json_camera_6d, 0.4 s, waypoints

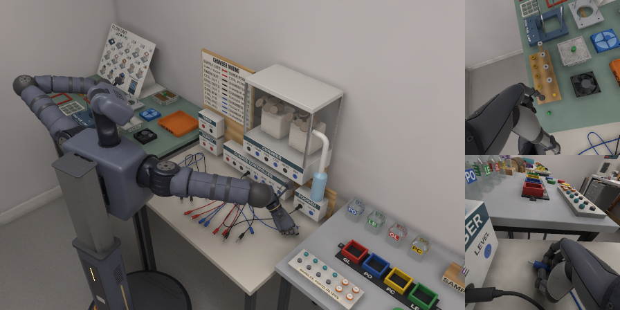R 269 331 1768, 40 61 68, 37 57 -73, 0, tips 18 36 105, 19 58 107, 7 44 64, -9 41 57, -21 41 52. L -550 -159 1967, 51 74 44, 75 -13 -65, 72, tips 15 12 123, 16 -106 124, 6 -44 74, -10 -40 66, -21 -39 60. Base. Camera 2133, 1 -79 -61
{"right": {"position": [0.269, 0.331, 1.768], "rotation": [0.838, -0.545, -0.004, 0.369, 0.574, -0.731], "gripper": 0.000, "thumb": [0.018, 0.036, 0.105], "index": [0.019, 0.058, 0.107], "middle": [0.007, 0.044, 0.064], "ring": [-0.009, 0.041, 0.057], "little": [-0.021, 0.041, 0.052]}, "left": {"position": [-0.550, -0.159, 1.967], "rotation": [0.425, -0.661, 0.618, 0.750, -0.125, -0.649], "gripper": 0.072, "thumb": [0.015, 0.012, 0.123], "index": [0.016, -0.106, 0.124], "middle": [0.006, -0.044, 0.074], "ring": [-0.010, -0.040, 0.066], "little": [-0.021, -0.039, 0.060]}, "base": [0.000, 0.000, 0.000]}

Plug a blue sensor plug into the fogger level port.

{"right": {"position": [0.274, 0.307, 1.755], "rotation": [0.820, -0.571, 0.040, 0.438, 0.580, -0.687], "gripper": 0.000, "thumb": [0.020, 0.049, 0.098], "index": [0.021, 0.045, 0.100], "middle": [0.007, 0.045, 0.062], "ring": [-0.010, 0.042, 0.056], "little": [-0.021, 0.042, 0.050]}, "left": {"position": [-0.550, -0.159, 1.967], "rotation": [0.425, -0.661, 0.618, 0.750, -0.125, -0.649], "gripper": 0.072, "thumb": [0.015, 0.012, 0.123], "index": [0.016, -0.106, 0.124], "middle": [0.006, -0.044, 0.074], "ring": [-0.010, -0.040, 0.066], "little": [-0.022, -0.039, 0.060]}, "base": [0.000, 0.000, 0.000]}
